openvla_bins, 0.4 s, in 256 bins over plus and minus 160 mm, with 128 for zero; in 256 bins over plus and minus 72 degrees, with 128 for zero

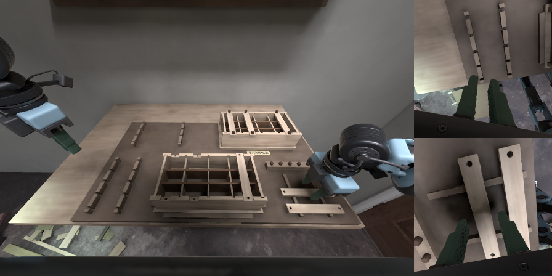R 334 162 443, 1 71 71, -1 71 -71, 42. L -343 22 348, 0 71 70, 91 30 -30, 16. Base. Head 0 45. Camera 1369, 0 -71 -71

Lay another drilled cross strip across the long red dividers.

127 139 140 128 128 128 97 128 128 128 128 128 128 37 128 128 128 128 128
